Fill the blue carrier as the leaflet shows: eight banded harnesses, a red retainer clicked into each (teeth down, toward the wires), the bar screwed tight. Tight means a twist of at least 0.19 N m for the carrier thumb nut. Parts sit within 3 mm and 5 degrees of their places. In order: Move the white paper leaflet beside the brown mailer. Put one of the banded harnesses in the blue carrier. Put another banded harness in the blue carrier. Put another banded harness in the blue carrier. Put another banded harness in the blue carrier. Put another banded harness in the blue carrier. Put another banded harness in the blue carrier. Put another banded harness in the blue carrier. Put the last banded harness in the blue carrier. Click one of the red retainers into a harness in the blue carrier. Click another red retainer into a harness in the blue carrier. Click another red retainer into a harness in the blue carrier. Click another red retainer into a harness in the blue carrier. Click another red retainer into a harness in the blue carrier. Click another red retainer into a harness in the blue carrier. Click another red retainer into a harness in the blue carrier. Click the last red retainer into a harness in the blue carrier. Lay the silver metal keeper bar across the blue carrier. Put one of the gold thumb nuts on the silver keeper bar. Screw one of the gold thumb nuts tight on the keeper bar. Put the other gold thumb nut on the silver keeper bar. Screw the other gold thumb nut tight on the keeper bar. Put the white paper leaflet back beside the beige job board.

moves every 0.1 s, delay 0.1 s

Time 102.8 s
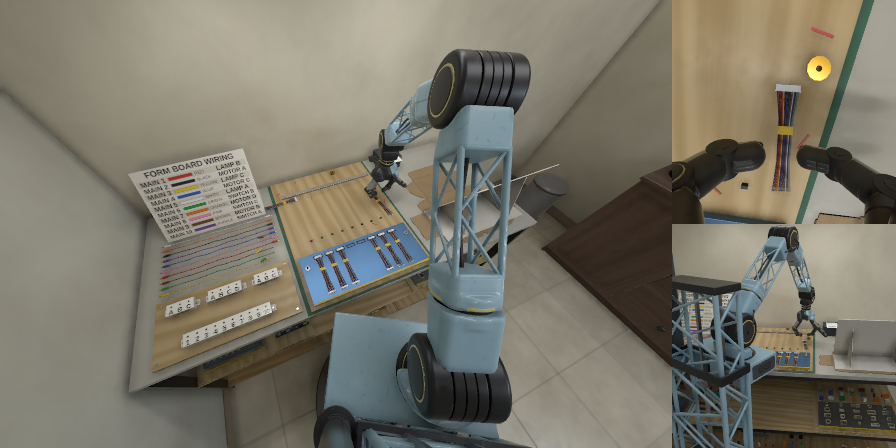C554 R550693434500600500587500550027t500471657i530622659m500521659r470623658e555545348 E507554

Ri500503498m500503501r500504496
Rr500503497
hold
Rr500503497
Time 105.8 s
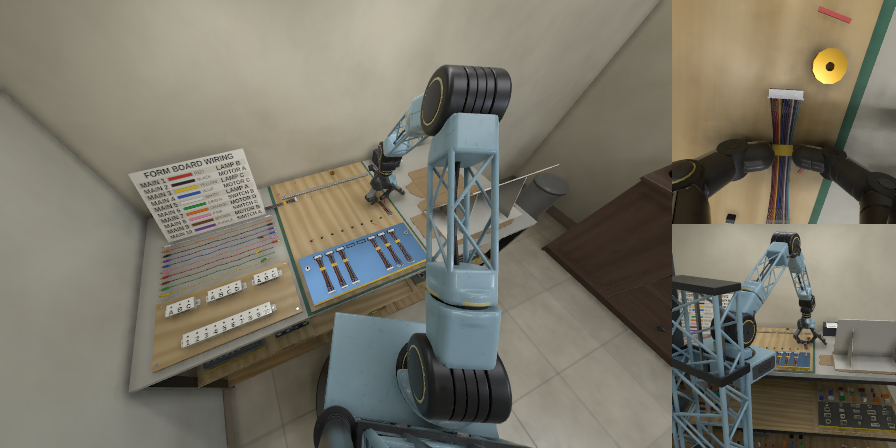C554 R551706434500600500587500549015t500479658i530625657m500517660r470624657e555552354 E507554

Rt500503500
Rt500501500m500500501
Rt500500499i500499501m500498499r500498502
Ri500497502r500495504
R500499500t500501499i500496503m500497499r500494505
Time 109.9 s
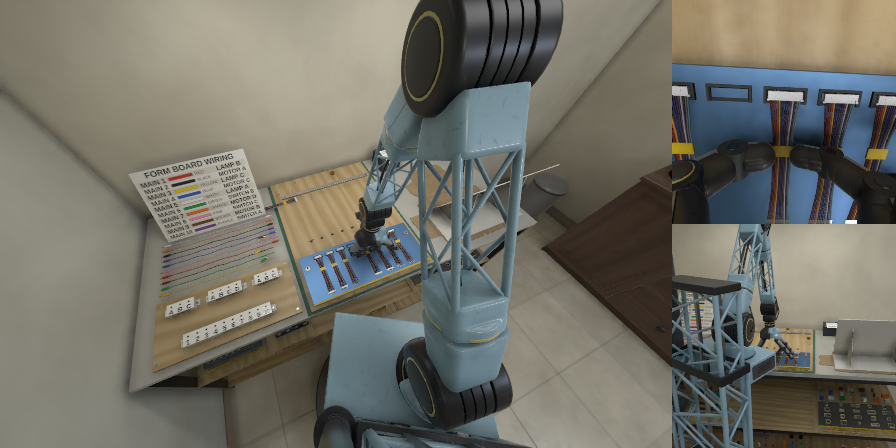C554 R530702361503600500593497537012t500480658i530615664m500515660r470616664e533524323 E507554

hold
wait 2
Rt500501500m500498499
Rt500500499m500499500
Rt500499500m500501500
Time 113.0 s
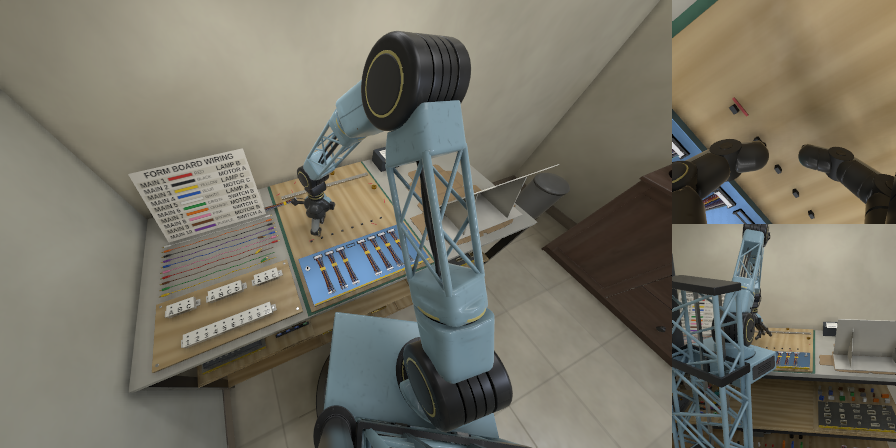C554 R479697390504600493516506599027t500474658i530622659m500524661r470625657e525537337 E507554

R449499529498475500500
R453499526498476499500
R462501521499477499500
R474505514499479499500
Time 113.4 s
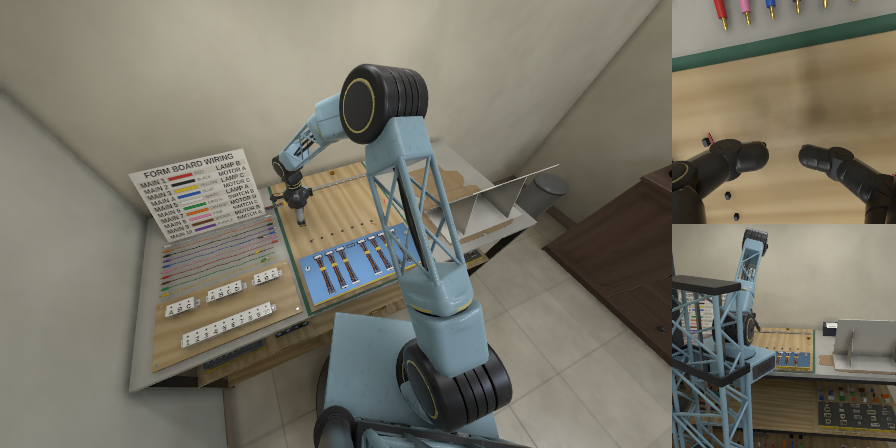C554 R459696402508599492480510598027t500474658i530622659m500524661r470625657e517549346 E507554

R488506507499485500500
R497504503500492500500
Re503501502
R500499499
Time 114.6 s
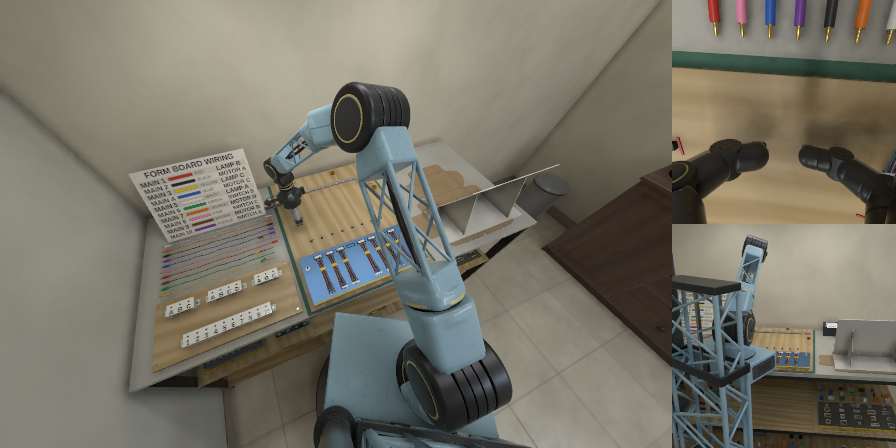C554 R454702405510599493463511592027t500474658i530623659m500524661r470625657e513558351 E507554

Ri500502498
hold
Ri500503497
hold
Ri500503496
hold
Ri500504496
R501500499i500504495
R504500497i500504495
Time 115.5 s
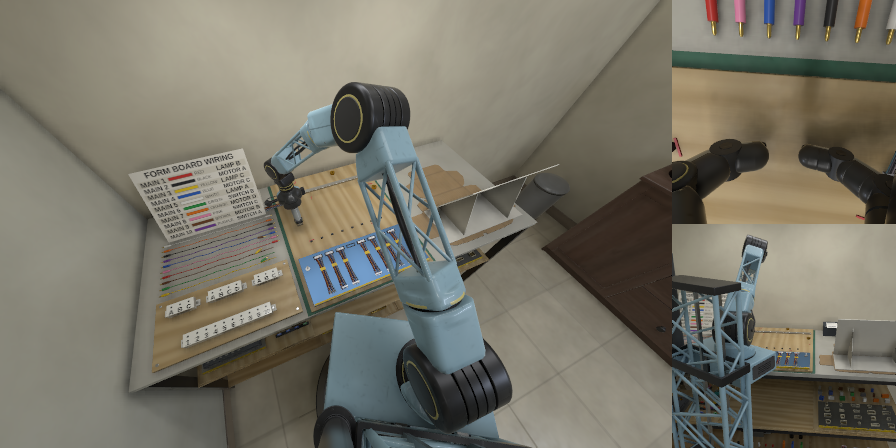C554 R454702405510599493463510592027t500474658i530623659m500524661r470625657e513558351 E507554

R508500494i500504495
R513500490i500504494
R516500488i500505494
R518500487i500505493
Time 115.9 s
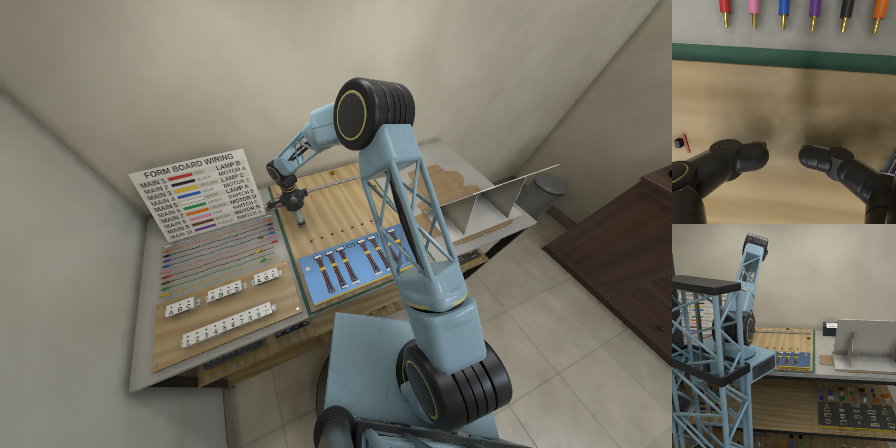C554 R458702402510599493463510592027t500474658i530623658m500524661r470625657e515556350 E507554

R515500489i500505493
R511501492i500504494
R506499496i500498501
R503498499i500498501
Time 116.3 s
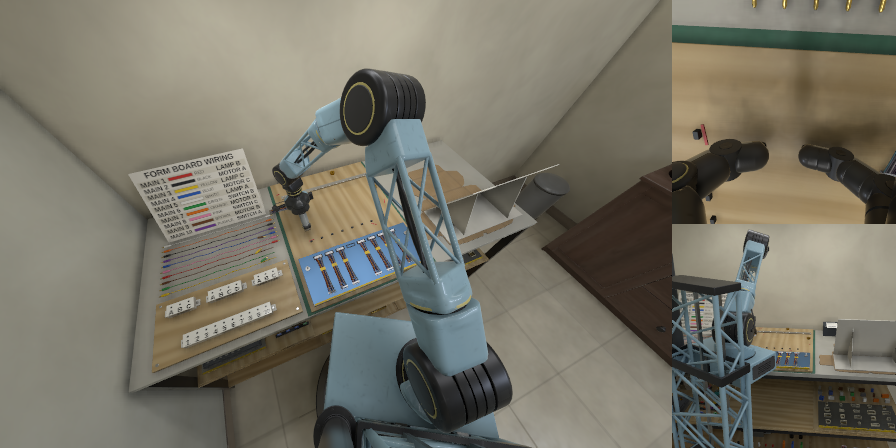C554 R463702398510599493463510592027t500474658i530624657m500524661r470625657e517552349 E507554

R501495500
R500493500i500501499
R500493500i500503496
Ri500506495
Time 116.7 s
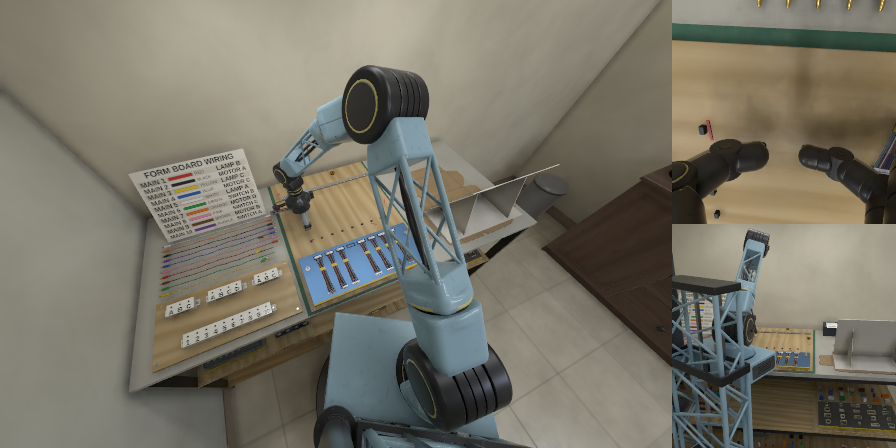C554 R463700398510599493463510592027t500474658i530618663m500524661r470625657e518550348 E507554

R500499500i500505495
Ri500505496
Ri500504496
R500500500
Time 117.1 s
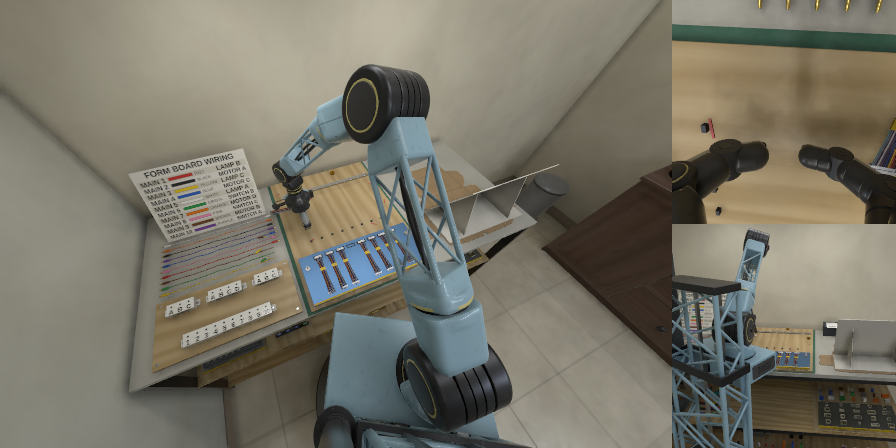C554 R463700398510599493463511592027t500474658i530623659m500524661r470625657e518550347 E507554

R497500504501500502500
R493501509502499503500
R487502519503499504500
R480503527503498505500
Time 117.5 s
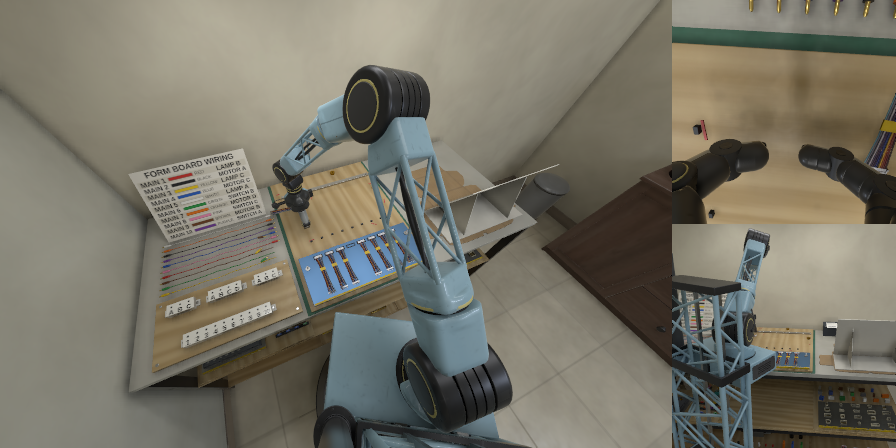C554 R461700401508600494462508592027t500474658i530625657m500524661r470625657e519550348 E507554

R474503536504498506500
R471503540504499505500
R472504539503499504500
R475505534
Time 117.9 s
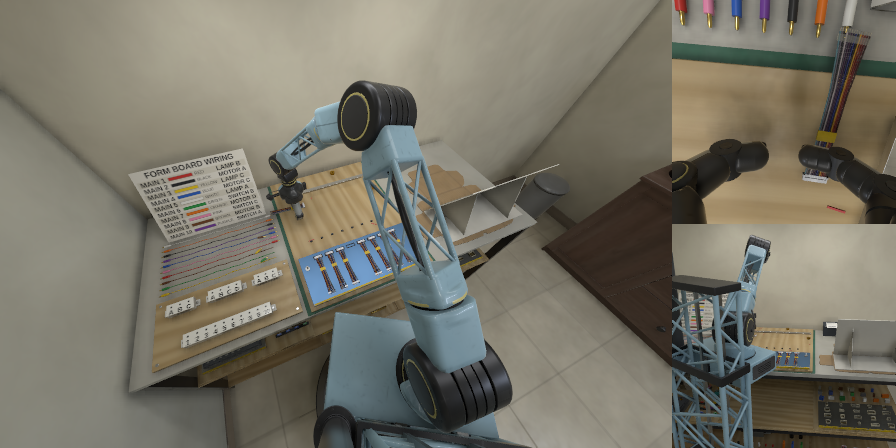C554 R451701415502600499460502592027t500474658i530625657m500524661r470625657e516558353 E507554

R484506524
R490507513
R496505505
hold
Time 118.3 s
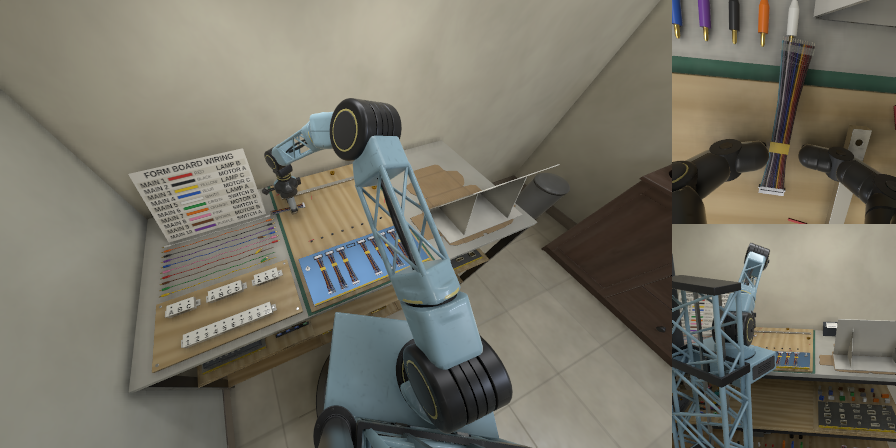C554 R445704424500600499459501591027t500474658i530625656m500524661r470625657e512567357 E507554

hold
hold
hold
R503501499500505500500t500502500m500498499
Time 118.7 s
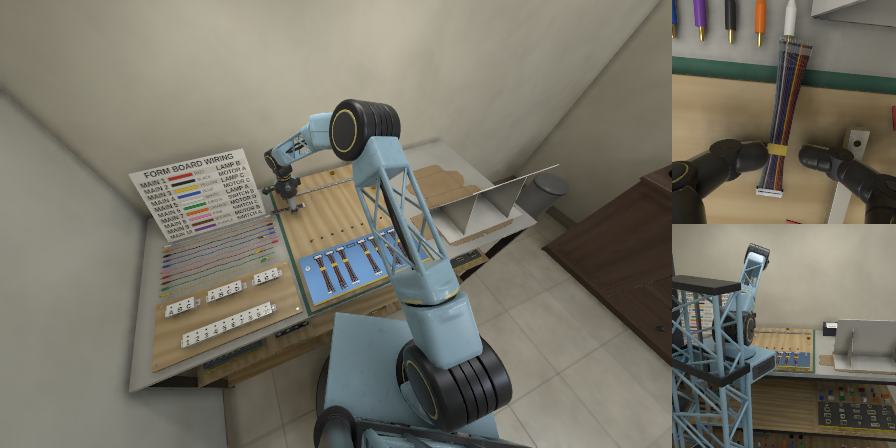C554 R445704424500600500459500591027t500474658i530625656m500524661r470625657e512568357 E507554

R504502498500509500500t500505500m500494499e502498500
R504504497500509500500t500508500m500495500
R503505498500506500500t500504500m500495500
Rt500503500m500495500
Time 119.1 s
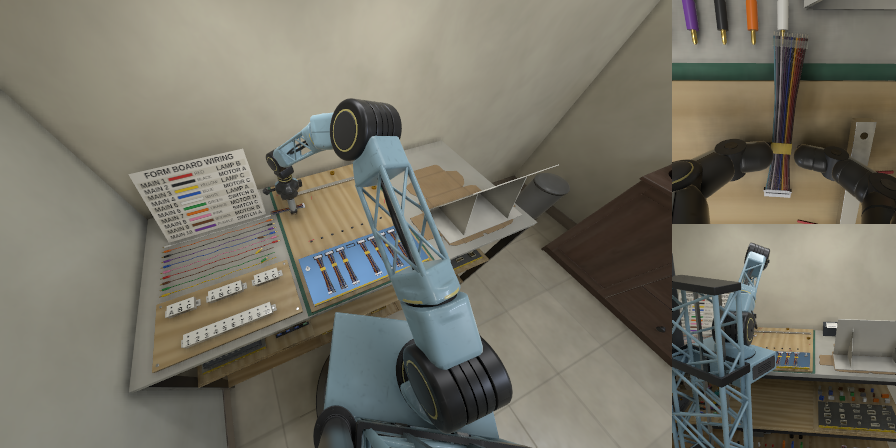C554 R446706423500600500469500595017t500479658i530625656m500519660r470625657e512567357 E507554

Rt500502500
Rt500502501m500497500
Rt500503501m500499500
Rt500499500i500498502m500498499r500498502
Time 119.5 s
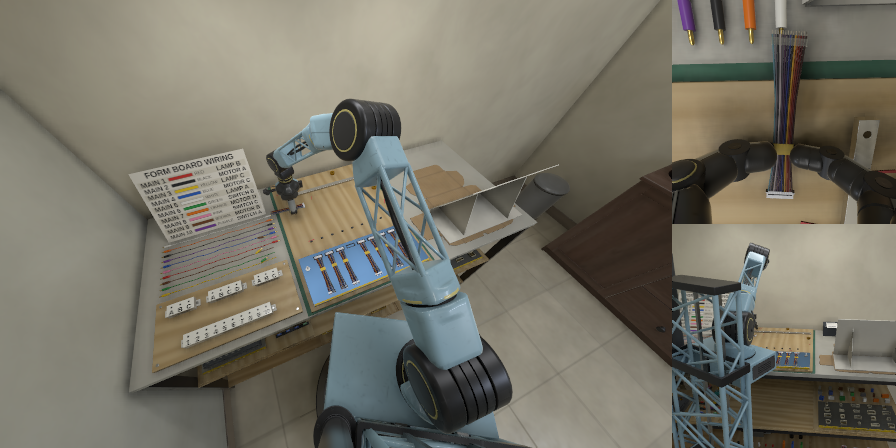C554 R446706423500600500470500595010t500482658i530625656m500516660r470625657e512567357 E507554

Ri500495504r500495504
R500499500t500499500i500494505m500497499
R500496500i500494505r500496503
R500491500r500496503
R500486500t500501500i500497503m500499500r500496503
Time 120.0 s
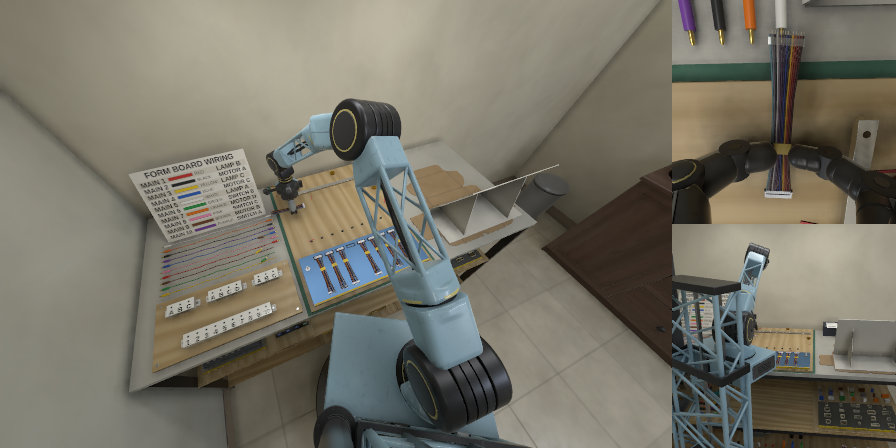C554 R446705423500600500470500595009t500481657i530619661m500513660r470620661e512567357 E507554

R501481500i500507494m500501501r500506495
R501486500t500502501m500502501
Rm500501500
Rt500502500
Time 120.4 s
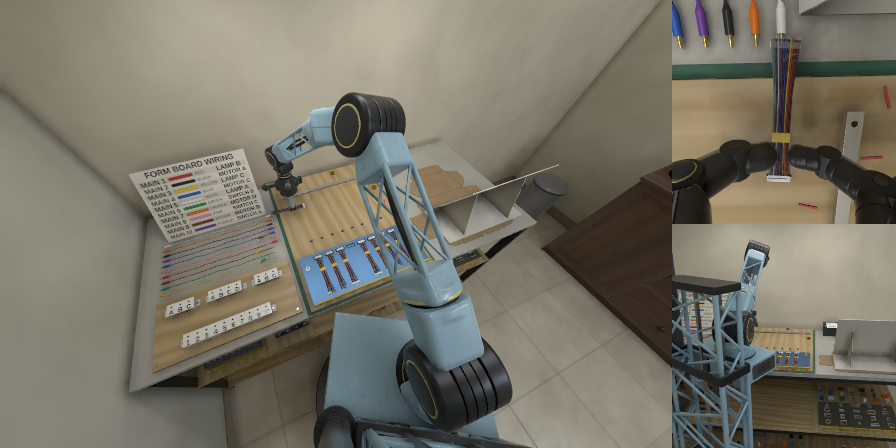C554 R446699423500600500470500595008t500482658i530622659m500514660r470622659e513564355 E507554

R500500500t500500499m500501500
R500502499t500496500m500505500
R500508499t500492500m500508500
R500513499t500491500m500509500
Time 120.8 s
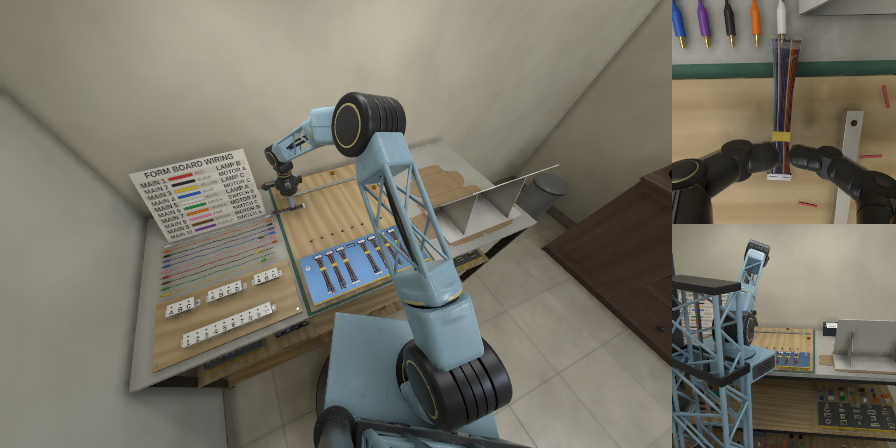C554 R446699423500600500470500595010t500482658i530625657m500515660r470624657e513564356 E507554

R500513500
R500508500
R500504500
hold
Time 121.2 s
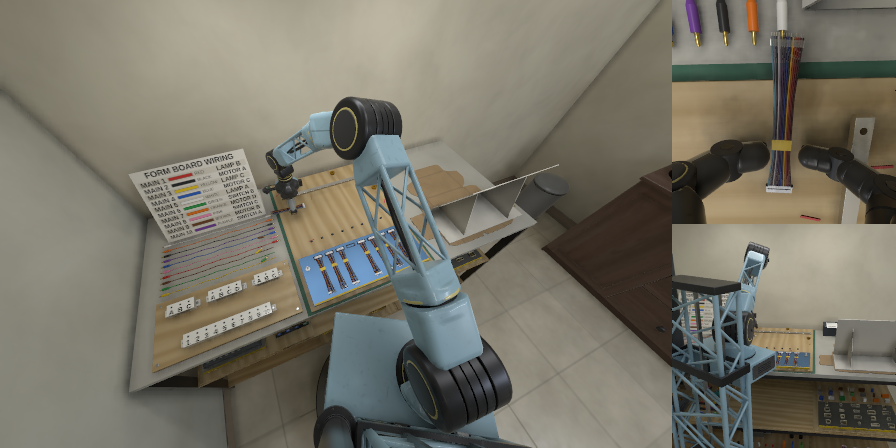C554 R446704423500600500470501595026t500474657i530625657m500524660r470624657e512566357 E507554

hold
R501502499t500504500m500498500
R501503499t500506500m500494500
R501504499
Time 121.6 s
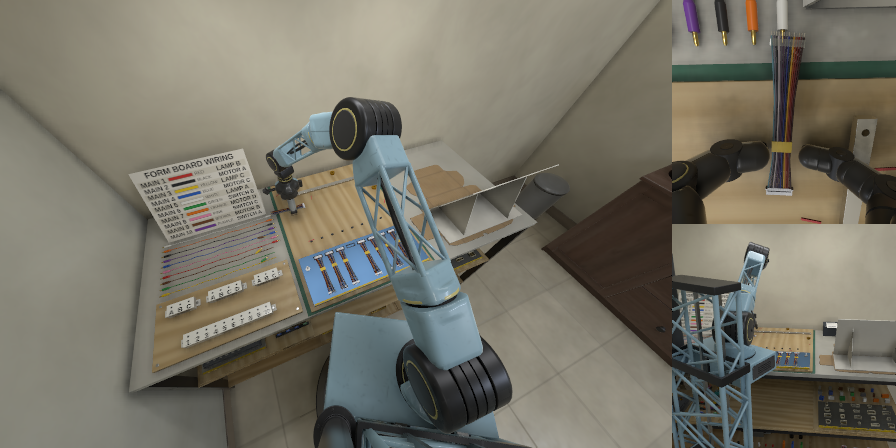C554 R446705423500600500470500595025t500475657i530625657m500523660r470624657e512566357 E507554

R500504500m500495500
Rt500503500m500495500
R500501500m500496500
Rt500503500m500497500
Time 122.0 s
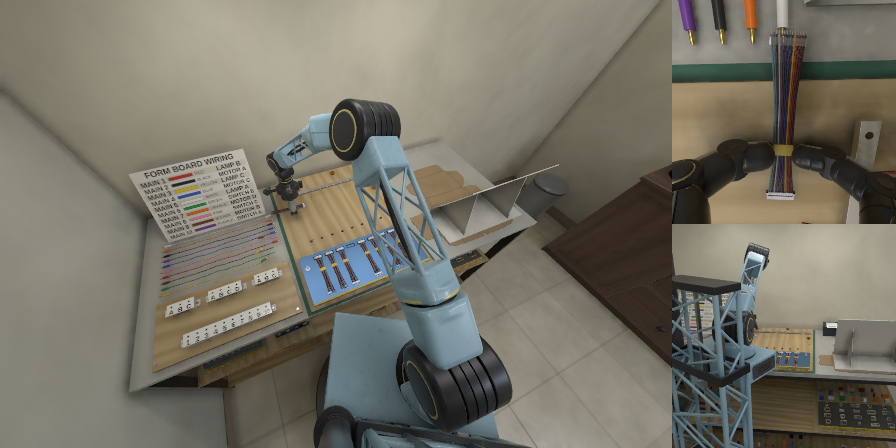C554 R446706423500600500470500595013t500480658i530625657m500516660r470624657e512567357 E507554

Rt500499500m500499500
Rt500500499i500497503m500498499r500497503
Ri500495504m500497499r500495505
R500498499i500494505r500494505
R500496499t500501500i500494505r500497502
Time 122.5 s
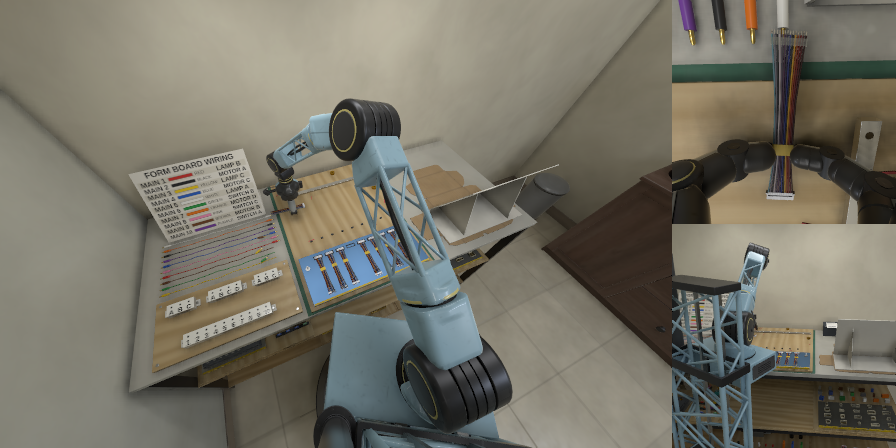C554 R446706423500600500470500595012t500480657i530622659m500516660r470623659e512567357 E507554

R500491500
R501486500
R501480500
R502478498500499500500
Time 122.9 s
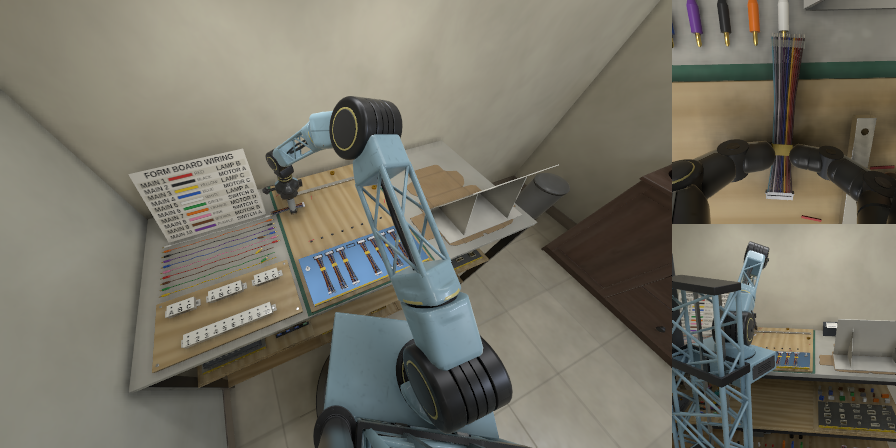C554 R446703422500600500470500595012t500480658i530617664m500515660r470614666e513565356 E507554

R510480490500493500500
R522485480500486500500
R534490470500481500500
R540496464500479500500
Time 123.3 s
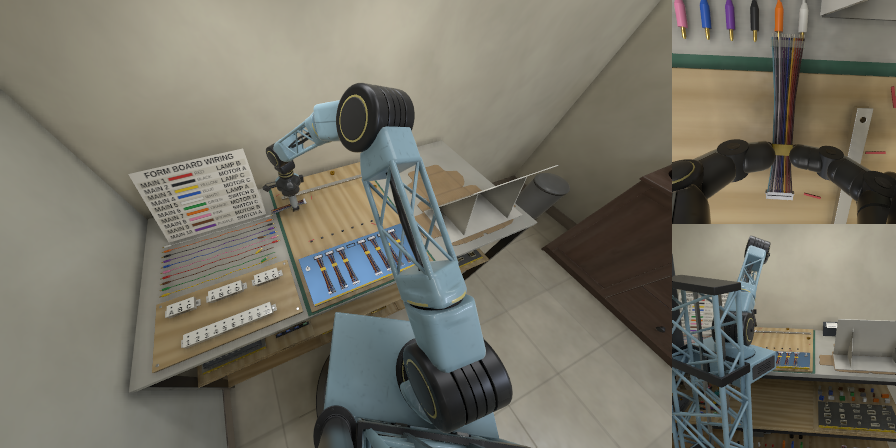C554 R450696419500600500461500592012t500480658i530616664m500515660r470614666e517557353 E507554

R541500461499478500500e535473489
R542500461499477500500e535476489
R543500462499475499500e535477488
R543500461499474499500
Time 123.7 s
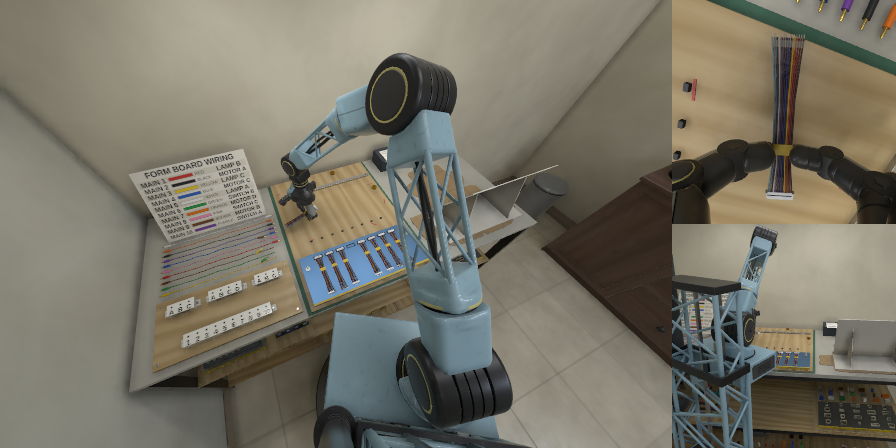C554 R466695404500600500435499576012t500480658i530616664m500515660r470614666e530546347 E507554

R542500461499474499500
R543500462499474500500
R542500461499474500500
R543500462499474500500
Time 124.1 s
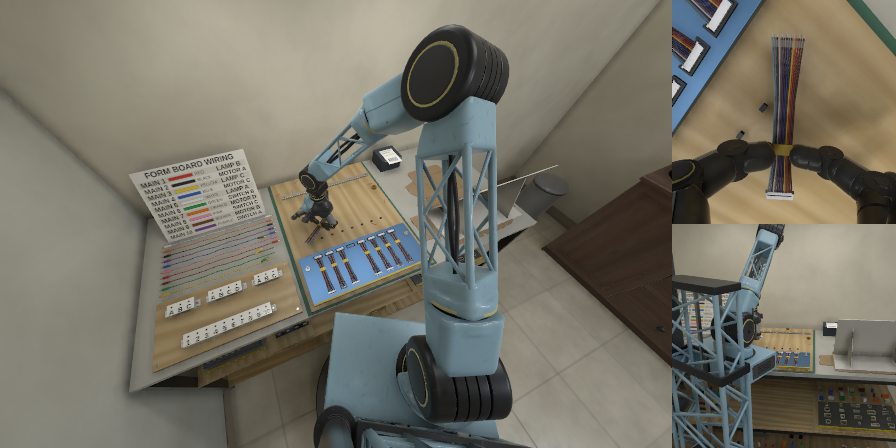C554 R483695388500600501412500547012t500480658i530616664m500515660r470614666e543537341 E507554

R542500461500474499500
R542500462500474499500
R542500461499475499500
R542501463499476499500e530488482
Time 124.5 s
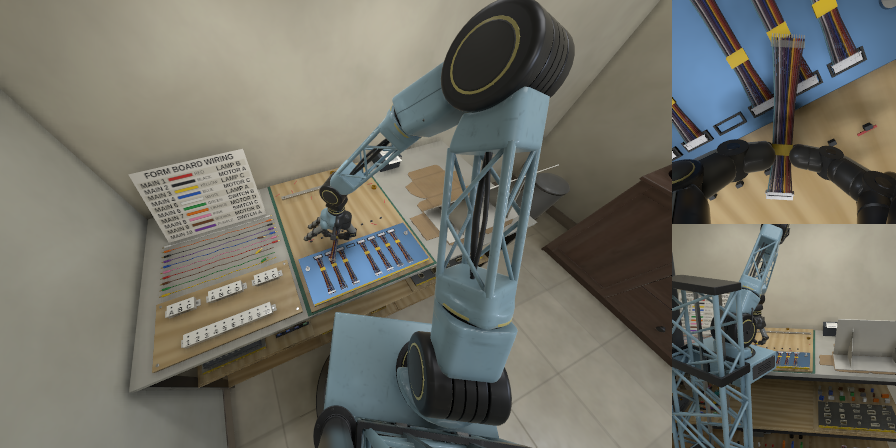C554 R500695372500600501401500512012t500480658i530616664m500515660r470614666e554530333 E507554

R539503465499477500500
R533505469499479500500
R522509480499480500500
R511512491500483499500
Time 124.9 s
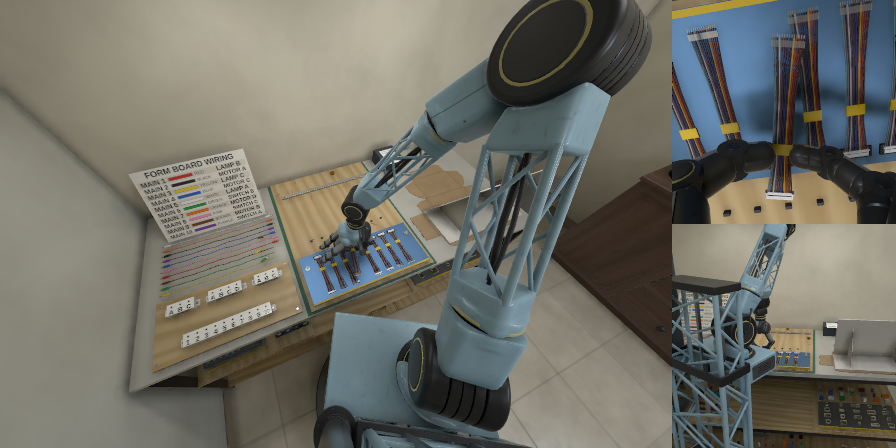C554 R515695358500600500402500480012t500480658i530616664m500515660r470614666e564526326 E507554

R503510498500489499500
hold
hold
hold
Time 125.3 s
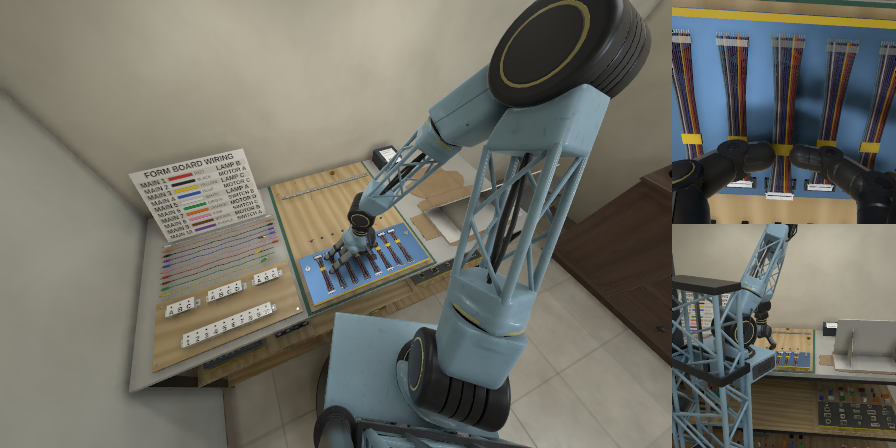C554 R518699355500600500407500463012t500480658i530616664m500515660r470614666e565527328 E507554

R500500500
R500502500498500500500
R500505500496500501500
R500508501496499502500
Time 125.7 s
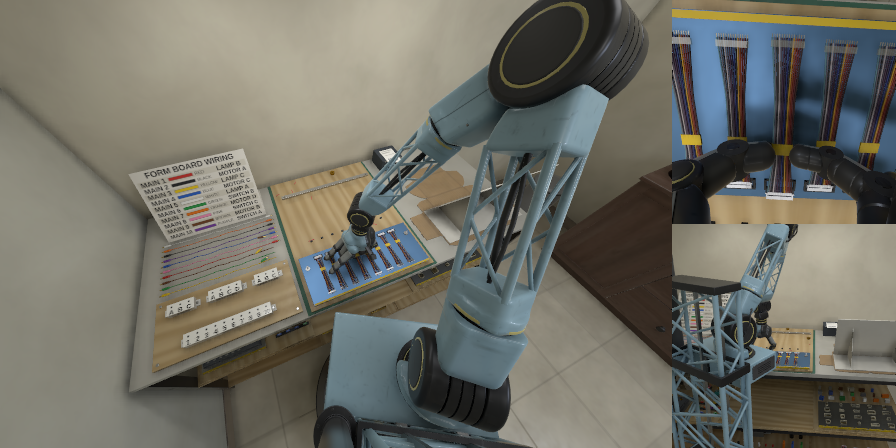C554 R518699355500600499407500463012t500480658i530616664m500515660r470614666e566527329 E507554

R501510501
R500508501499500501500
R499504502
R499501503
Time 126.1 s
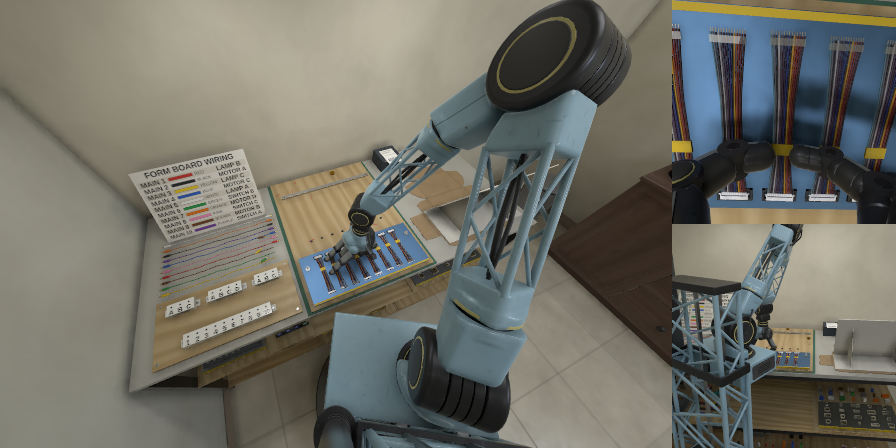C554 R518702356498600496407497463012t500480658i530616664m500515660r470615665e569531333 E507554

hold
hold
hold
hold
Ri500499500m500499499r500503498
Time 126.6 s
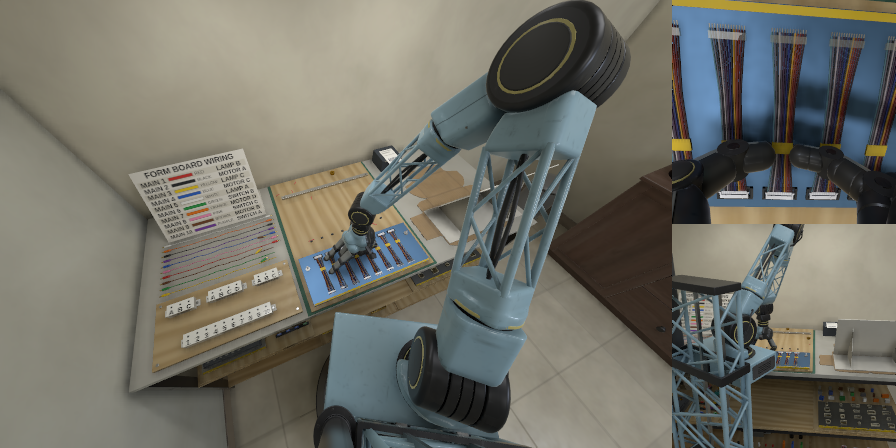C554 R518702356498600496407496463012t500480658i530616664m500515660r470615665e569532333 E507554

Rt500501500m500499500r500501499
Rt500499500i500501500m500501500r500501500
hold
Rt500498500m500501500r500499501
Rt500498500m500502500
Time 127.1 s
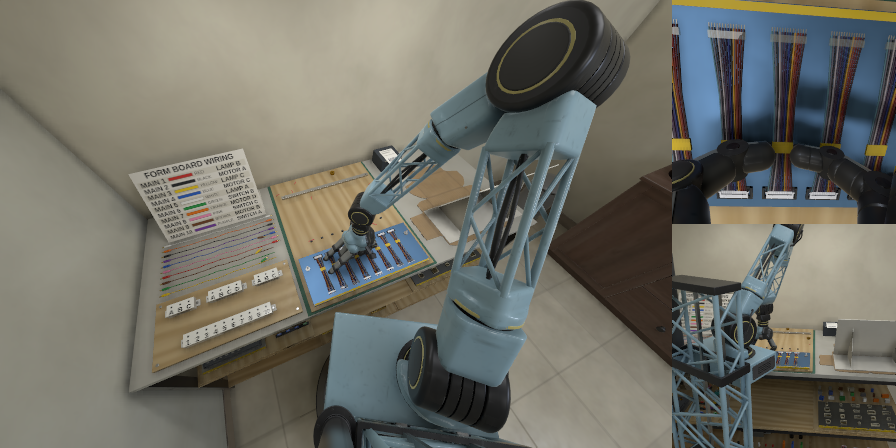C554 R517703356498600496407496463013t500479658i530618663m500516660r470616664e569532333 E507554

Rt500495500i500501499m500504500
Rt500492500i500504497m500508500r500501499
Rt500492500i500505496r500504497
Rt500493501i500505496m500504500
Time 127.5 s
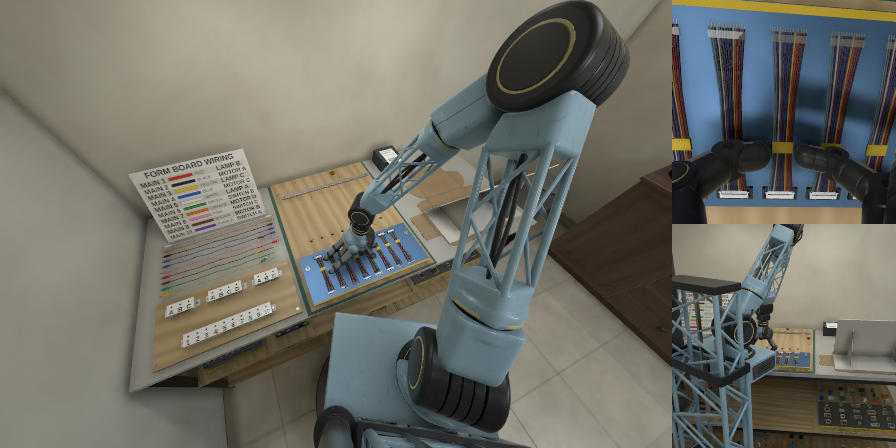C554 R517703356498600496407496463024t500474657i530618663m500522660r470616664e569532333 E507554

Ri500505496r500508493
hold
Ri500503497
R501499500t500499501
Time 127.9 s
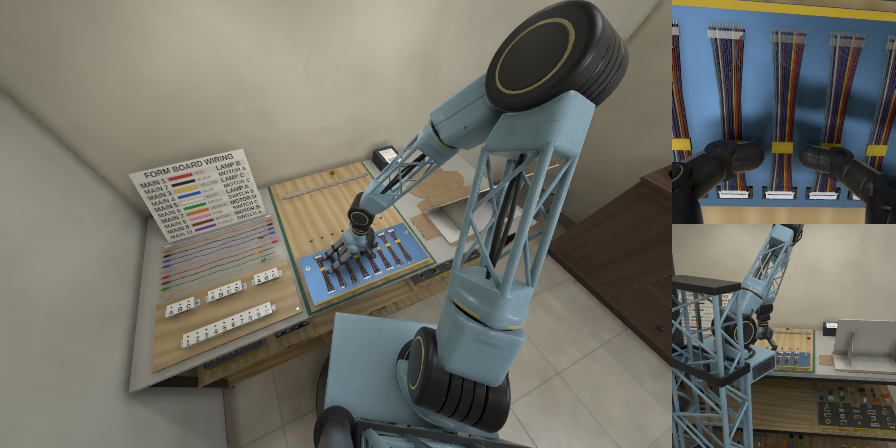C554 R517702356498600496407497463031t500470658i530623658m500524660r470624658e569532333 E507554

R500496500t500500501
R499491500500499500500t500502501
R495486502t500504500
R483484507501499500500
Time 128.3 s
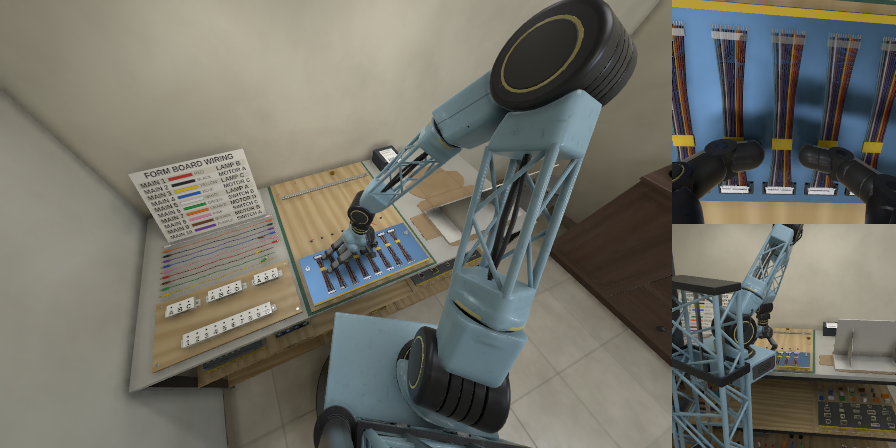C554 R517700356498600496407497462031t500470659i530625657m500524660r470625657e570531332 E507554

R469487513501499500500
R456493517501498499500
R450497520t500501500
R448499522501499500500
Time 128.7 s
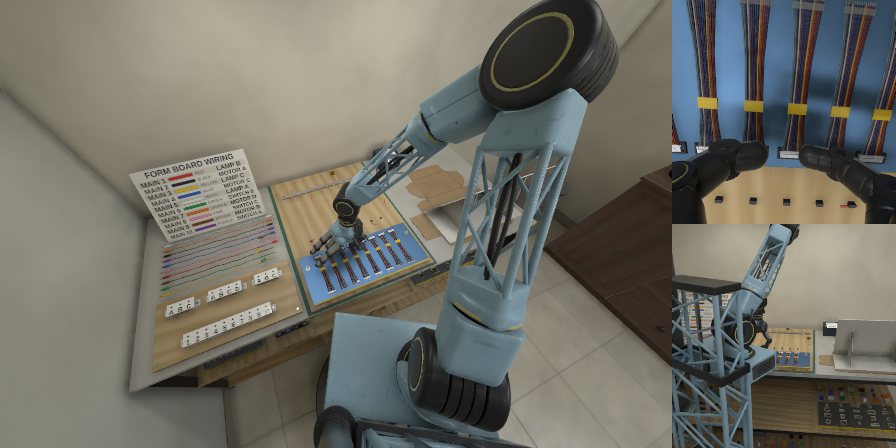C554 R504696362499600497408498460028t500473658i530625657m500524660r470625657e565531333 E507554

R448500522501499500500e475517522
R448500521501498500500e474518521
R449501520501498500500e473518520
R455506518e472518518
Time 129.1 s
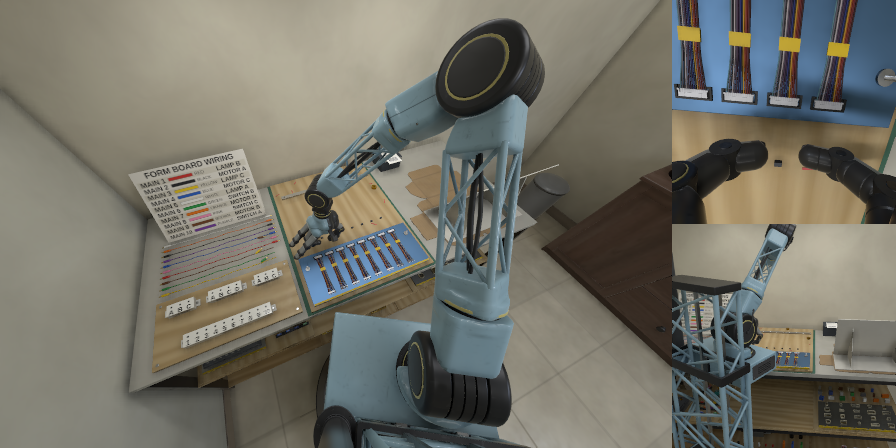C554 R483696371500600498409499459028t500473659i530625657m500524660r470625657e554538342 E507554

R464512515502499501500e474519517
R478516510502499501500
R491515504
R499509501501499500500
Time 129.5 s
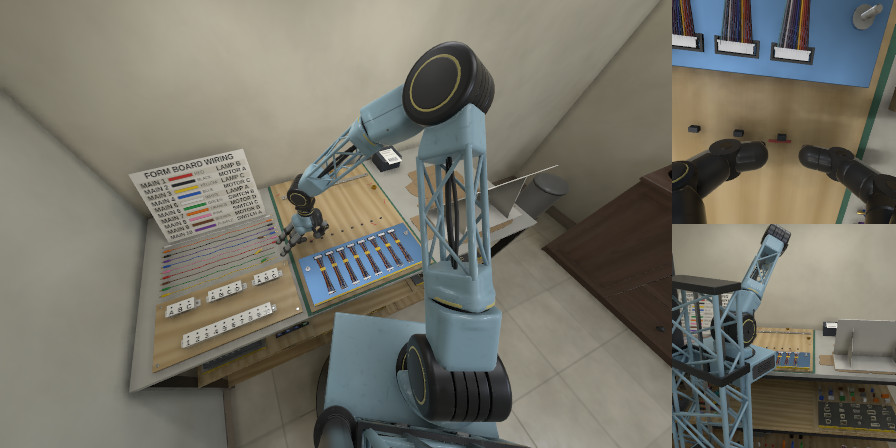C554 R471701376500600499409499458028t500473658i530625657m500524660r470625657e545545349 E507554

hold
hold
hold
hold
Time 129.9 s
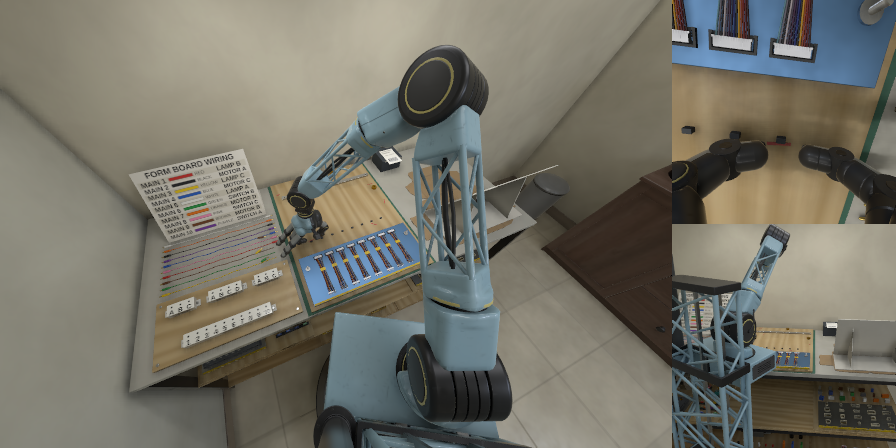C554 R470702376500600500410500457028t500473658i530625657m500524660r470625657e543547350 E507554

R501504501
R502508502
R502510502
R502509502
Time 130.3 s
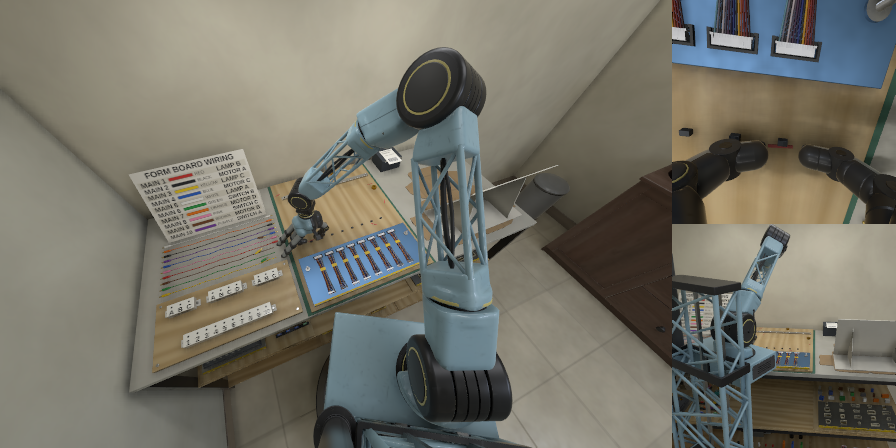C554 R471705377500600499410500457028t500473658i530625657m500524660r470625657e543547350 E507554

hold
hold
R501502500
hold
hold
